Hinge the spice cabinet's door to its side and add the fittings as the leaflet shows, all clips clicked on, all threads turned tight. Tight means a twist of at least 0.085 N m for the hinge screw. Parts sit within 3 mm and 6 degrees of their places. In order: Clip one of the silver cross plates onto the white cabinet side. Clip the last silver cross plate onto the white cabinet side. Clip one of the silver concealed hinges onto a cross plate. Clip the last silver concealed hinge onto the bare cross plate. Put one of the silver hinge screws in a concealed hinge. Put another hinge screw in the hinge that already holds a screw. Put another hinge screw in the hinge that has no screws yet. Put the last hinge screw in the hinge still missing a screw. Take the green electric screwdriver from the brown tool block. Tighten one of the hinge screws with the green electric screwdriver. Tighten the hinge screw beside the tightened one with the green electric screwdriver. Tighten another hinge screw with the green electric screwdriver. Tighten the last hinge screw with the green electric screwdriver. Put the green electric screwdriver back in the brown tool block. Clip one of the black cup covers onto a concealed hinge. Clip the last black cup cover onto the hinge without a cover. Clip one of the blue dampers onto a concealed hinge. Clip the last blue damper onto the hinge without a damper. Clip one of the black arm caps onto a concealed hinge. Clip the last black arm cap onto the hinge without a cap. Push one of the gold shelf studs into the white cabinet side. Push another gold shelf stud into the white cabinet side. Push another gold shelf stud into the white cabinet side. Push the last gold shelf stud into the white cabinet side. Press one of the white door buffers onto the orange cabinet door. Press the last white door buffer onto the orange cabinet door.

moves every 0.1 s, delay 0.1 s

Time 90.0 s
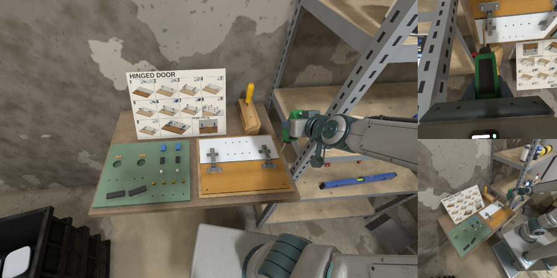C550 R565611361493564576400500491042e571523243

hold
hold
hold
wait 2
Re499504497
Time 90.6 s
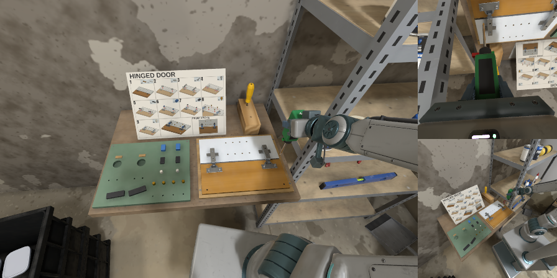C550 R566611361493564576400500492042e571523243

Re498508494
Re497512491
R500498500e497515490
Re496518488
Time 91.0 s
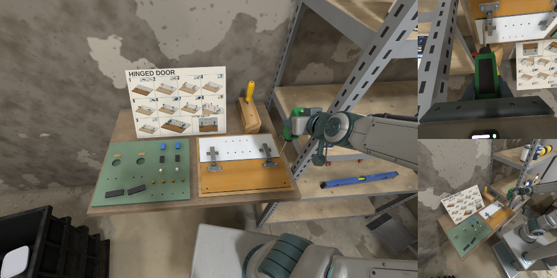C550 R566608361494564576400500492042e571523241

Re496521487
Re496523487
Re497524487
Re497524488
